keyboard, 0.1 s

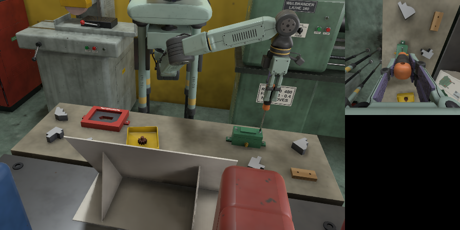R 358 466 893, 0 100 0, -4 0 -100, 31. Base. Camera 1594, 2 54 84, 100 -3 0

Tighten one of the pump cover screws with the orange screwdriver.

> e13 x9
